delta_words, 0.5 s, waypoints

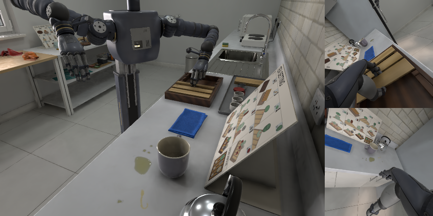R -298 240 706, 0 100 0, 58 0 -82, 96, tips 15 -12 123, 21 106 124, 4 106 125, -13 107 122, -28 104 102. L 184 413 1038, -8 98 -15, 40 18 90, 37, tips 15 -22 124, 24 -73 125, 7 -74 125, -10 -43 56, -22 -42 51. Base. Camera 1364, 0 48 88, 100 0 0

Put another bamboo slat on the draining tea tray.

R right 0 L right 2 away 2 tipaway 0 open 5t500503500i500497500m500497500r500500500l501500501 B500500500
